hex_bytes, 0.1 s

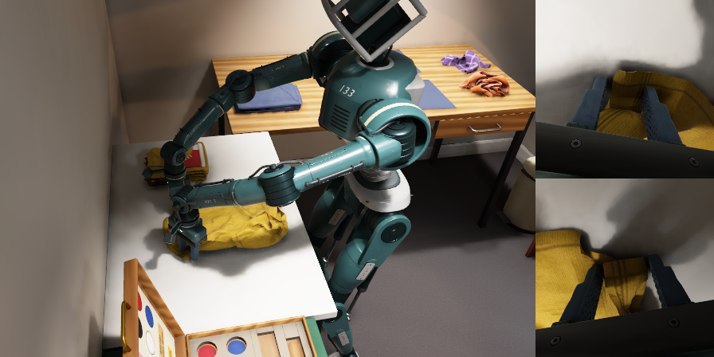R -255 1078 1187, -2 100 -2, -25 1 97, 52. L -194 1079 992, -4 100 2, -77 -4 63, 40. Base. Camera 1100, 2 63 78, 100 -4 0

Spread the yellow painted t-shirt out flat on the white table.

8008008008008008009007FF80080E800800800A38800800800
